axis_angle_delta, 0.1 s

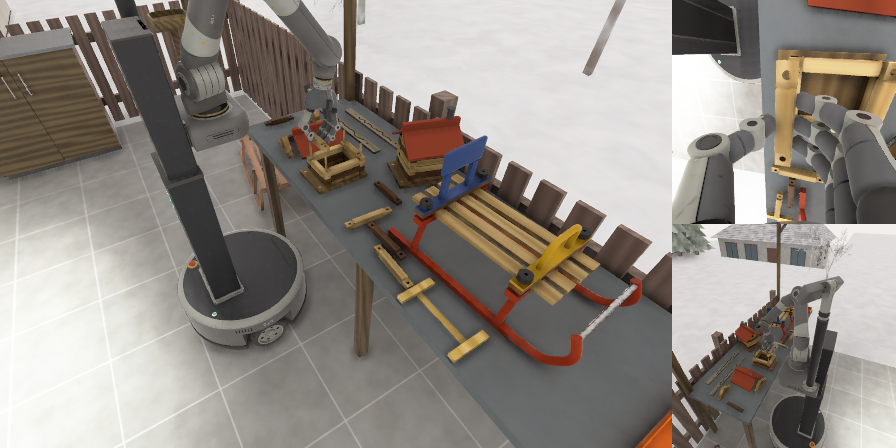R 367 -170 195, -17 0 -99, 99 -2 -17, 18, tips 0 -21 174, 30 20 178, 0 21 178, -30 21 178. Base. Camera -172 -1186 867, 37 62 -69, 85 -53 -2

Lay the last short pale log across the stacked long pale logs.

position: 0.0 0.0 -1.7; rotation: 0.16 -0.98 0.11 0.7; gripper: 0.4; thumb: 0.0 2.2 -0.9; index: 0.0 -1.7 -0.6; middle: 0.0 -1.5 -0.6; ring: 0.0 -1.7 -0.6
